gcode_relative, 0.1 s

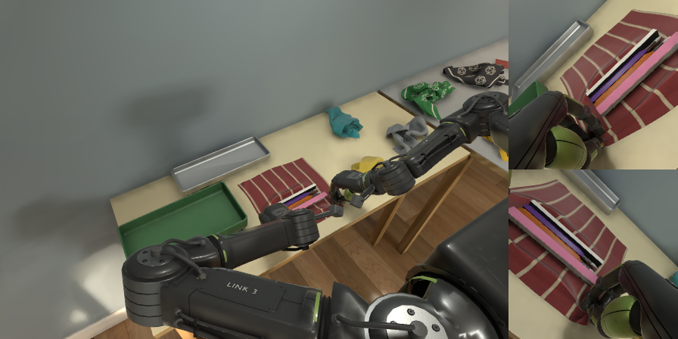R 395 -77 794, 2 0 -100, 99 12 2, 0, tips 15 54 119, 24 54 124, 5 42 118, -10 43 56, -22 41 51. L 400 126 794, 2 0 -100, -99 14 -2, 0, tips 17 -47 121, 25 -56 125, 3 -47 121, -11 -43 56, -22 -41 51. Base. Camera 53 390 1515, 59 -32 -74, -50 -87 -2

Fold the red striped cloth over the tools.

T1 G91 G1 X1.4 Y0.4 Z3.1
T1 M100 (middle) 0.1 -0.8 -1.3
T2 G91 G1 X0.0 Y-0.2 Z3.1
